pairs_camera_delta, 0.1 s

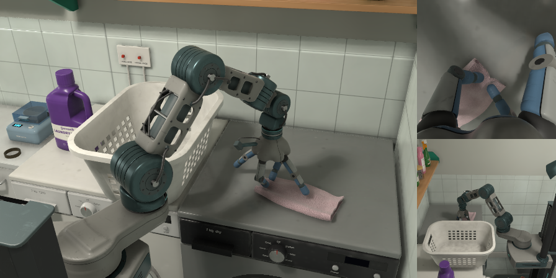R 185 125 1323, 3 86 51, 61 -42 67, 15, tips 0 -20 153, 119 0 142, 0 14 150, -119 0 142. Camera 811, -3 -86 -51

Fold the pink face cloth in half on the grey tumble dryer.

position x=+1 y=-1 z=+1 grip=-7 thumb thumb_x=+0 thumb_y=+2 thumb_z=+0 index index_x=-7 index_y=+0 index_z=+5 middle middle_x=+0 middle_y=-3 middle_z=+0 ring ring_x=+7 ring_y=+0 ring_z=+5
